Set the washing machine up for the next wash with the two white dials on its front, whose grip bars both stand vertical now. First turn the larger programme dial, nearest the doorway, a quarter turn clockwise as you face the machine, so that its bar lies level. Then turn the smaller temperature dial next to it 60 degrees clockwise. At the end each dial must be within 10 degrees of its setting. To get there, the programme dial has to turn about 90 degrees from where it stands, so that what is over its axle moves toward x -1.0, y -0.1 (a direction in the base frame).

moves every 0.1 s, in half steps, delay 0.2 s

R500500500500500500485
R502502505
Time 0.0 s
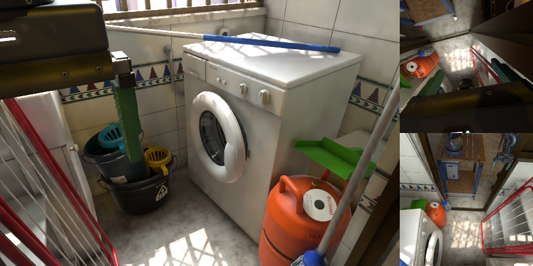C533 R469537293500600500412500453110e559396265

R504504511499498497470
R514512530498492490500
R527524554496484480472
R543538584493476470500
R552546606492472462485
R560552622489468459500
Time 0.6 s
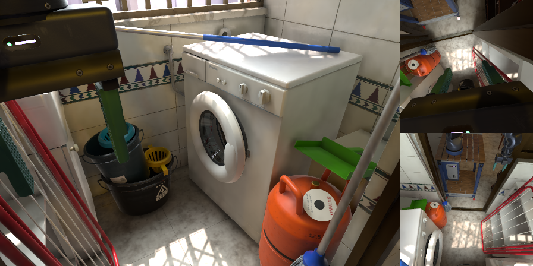C533 R472540299508600499415506448065e554399270

R562552627490468457485
R565552629491466455500
R564550628491466455500
R565550629491466455500
R564550631491466455500
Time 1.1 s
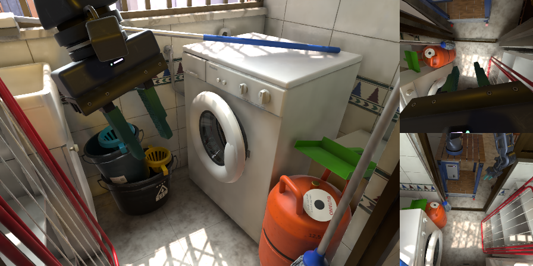C533 R485551327540592497436526428035e540412287

R564548631491466455500
R564548631490466457500
R564546632490466457500
R564546631491464455500
R564544632491464455500
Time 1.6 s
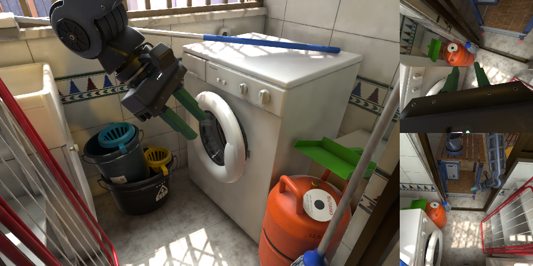C533 R500563356568573505468535412035e527430302

R564544632493464456500
R564542632492464458500
R564542632491464455500
R564540632491464455500
R564540632491464455500
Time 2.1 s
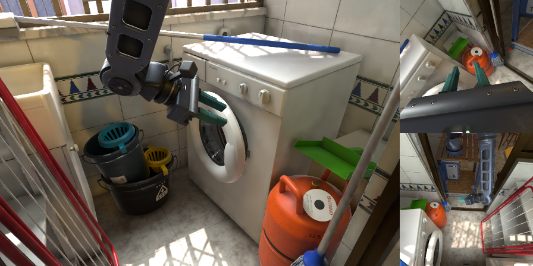C533 R514572386585548521505533406035e518451315

R564538631492464458500
R564538631492464458500
R563536625491466460500
R558532616490468462500
R550528601492472467500
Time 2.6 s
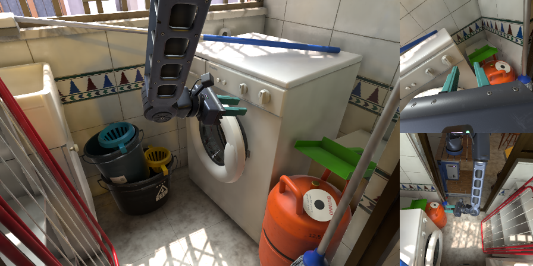C533 R529581416589520542539519410035e513472325

R542522586495476470500
R534518566496480478500
R525512548496484485500
R516506530498490490500
R508504515500494496500
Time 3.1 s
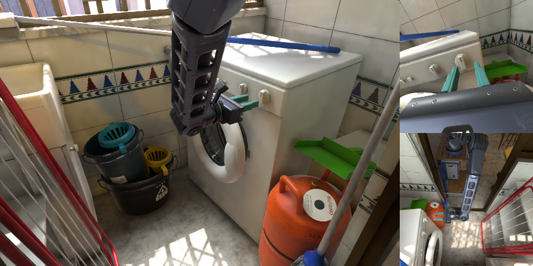C533 R539587436582502557557502418035e512486331

R504500506
R501500503500498500500
hold
R500500500
hold
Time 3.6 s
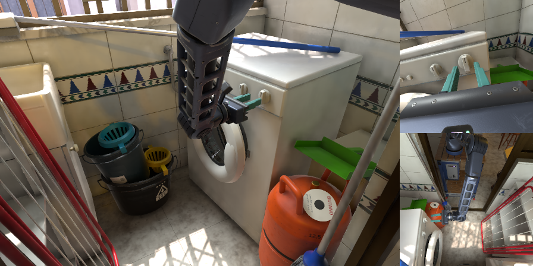C533 R541588440580500560560500420035e512487331

hold
R502500501
R506502505
R516506517
R529510528
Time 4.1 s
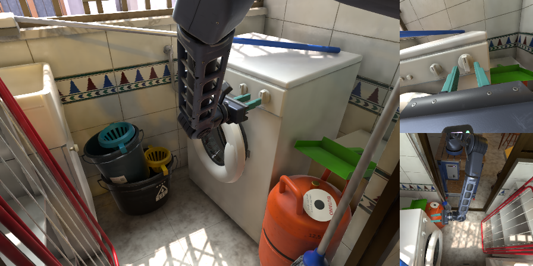C533 R541588440580500560560500420035e512487332

R535512533
R536508531
R527504522
R518500513
hold
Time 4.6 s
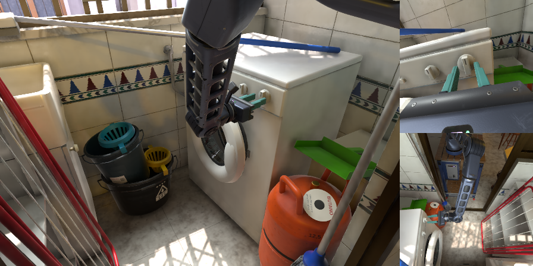C533 R548590446580500560560500420035e515490336

hold
R500500500500500500465
hold
hold
hold
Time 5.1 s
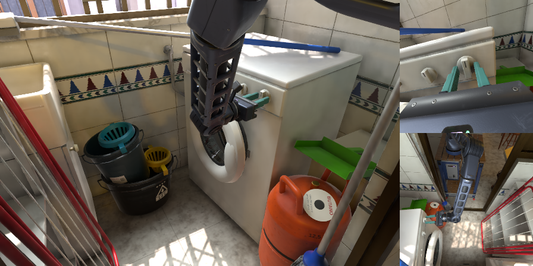C533 R549590447580500560560500420035e515490336

hold
hold
hold
hold
R499498502506500505500
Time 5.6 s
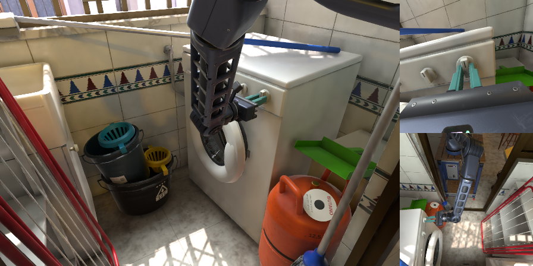C533 R549590447580500560560500420015e515490336

R499498502518500513500
R499498502542500532500
R499498502567500549500
R499498502589498564500e487508489
R499500502599498574500e487508487
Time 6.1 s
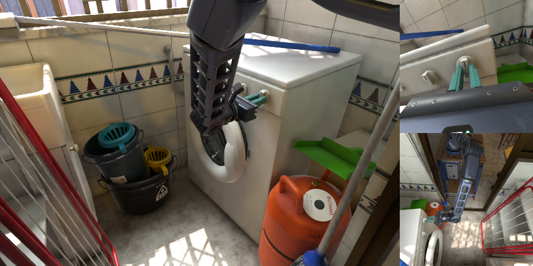C533 R549590447580500560559519421015e514491335

R499500502605498577500
R499500502603498576500
R499500502593498569500
R499500502580498560500
R499500502557498542500
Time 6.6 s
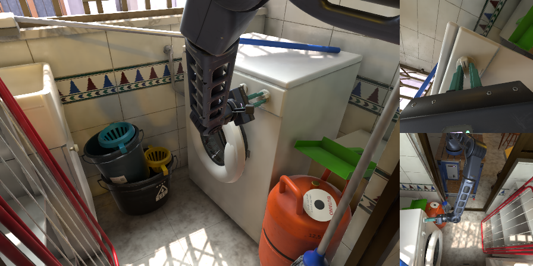C533 R549590447580500560525591466015e511494332

R499500502536498527500
hold
hold
hold
R499500502500500500520
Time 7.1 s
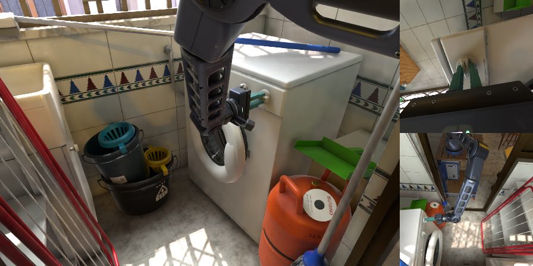C533 R549590447580500560500600500015e509495330

hold
hold
hold
hold
hold
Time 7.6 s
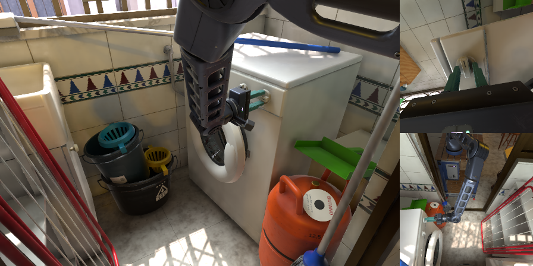C533 R549590447580500560500600500035e509495330

R496500496498500499500
R487500494494500495500
R474500494480500486500
R462500499468500475500
R455500509451500464500
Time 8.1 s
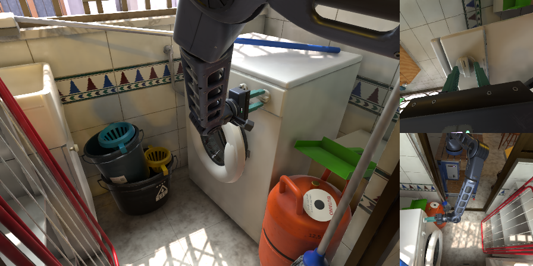C533 R548590446580500560502600498035e508495329

R452502521439500456500
R454502533428500446500
R457504541421500443500
R465502547419500439500
R466500550419500439500
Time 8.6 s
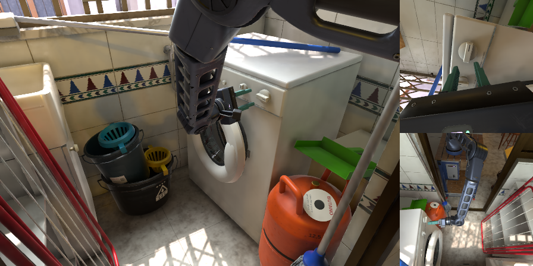C533 R538590450580500560532584457035e511498334

R471500548421498443500
R479502547427498445500
R492502543438498454500e529524532
R504502540452500462500
R515498532467500477500
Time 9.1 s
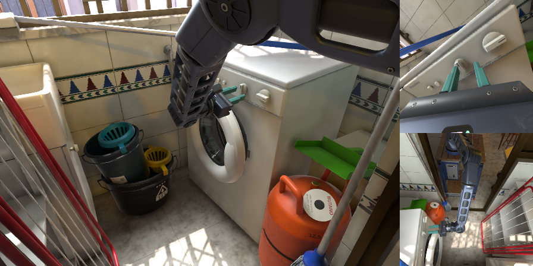C533 R531591461580500560558525422035e517505341

R519500525482500487500
R515498514
R512500508498500499465
R505498503
R502500501500500500500
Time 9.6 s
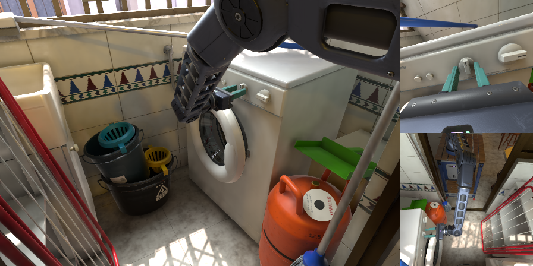C533 R534591467580500560560500420035e521507345

hold
R499500502
hold
hold
hold
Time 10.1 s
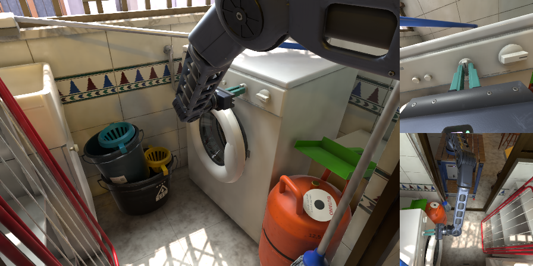C533 R535591467580500559559500420012e521507345

R499500502513498509500
R499500502530498521500
R499500502559498543500
R499500502583498562500
R499500502598498572500
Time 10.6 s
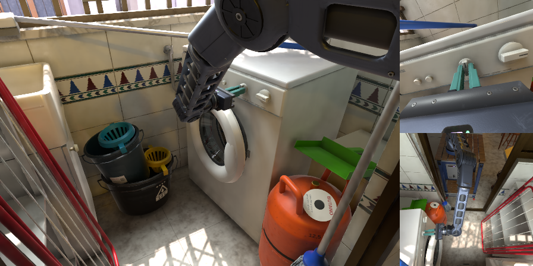C533 R535591467580500560559513420012e520507344

R499500502598500572500
R499500502577500556500
R499500502553500538500
R499500502528498521500
hold
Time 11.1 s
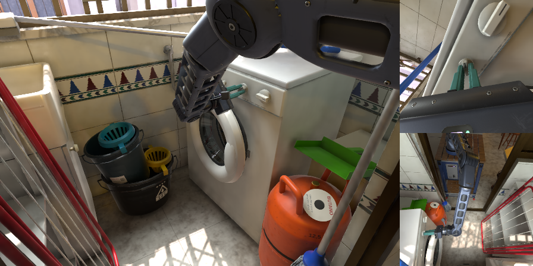C533 R535591467580500559535581453012e517509342

hold
hold
R499500502500498500524
hold
hold
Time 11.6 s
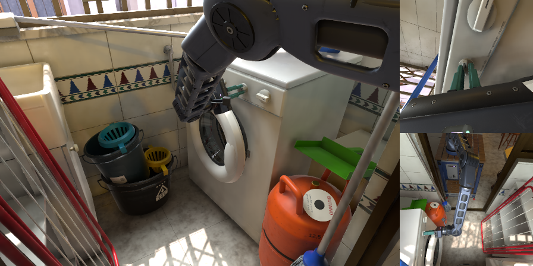C533 R535591467580500560530587460012e517509342

hold
R500500500500500500537
R496500496
R488500492500500500540
R470500479500500500537
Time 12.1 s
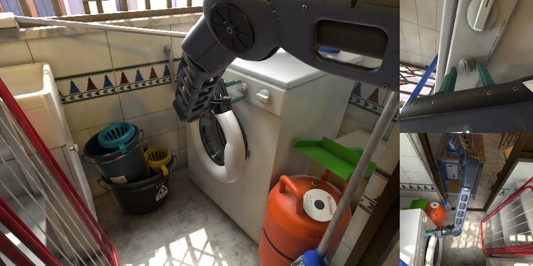C533 R534591467580500560530586460067e517509342

R454500466e484494483
R440500454
R435498452
R437498455
R446498460
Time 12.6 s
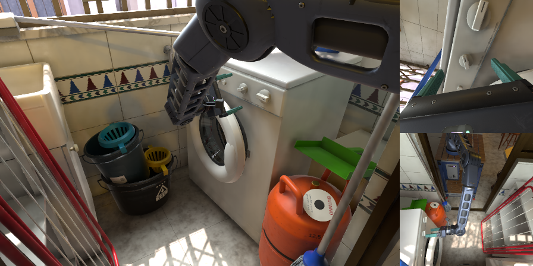C533 R526591461580500560530586460110e513508337

R464500473
R479500485
hold
hold
hold
